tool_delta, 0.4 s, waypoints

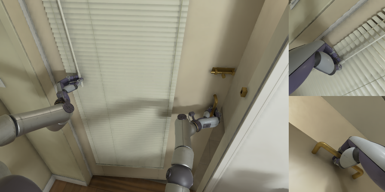R 389 774 733, 39 1 92, 92 -1 -39, 0, tips 15 47 136, 23 55 138, 6 54 137, -12 52 134. L -314 584 743, 58 0 81, 81 0 -58, 7, tips 17 -40 136, 23 -63 138, 5 -64 137, -13 -63 133. Camera 1776, 1 68 73, 100 -1 0

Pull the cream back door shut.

R500501500500500500500t505528486i498480490m500492495r500500500 L500501501500500500507t500504500i500496500m500496500r500496500
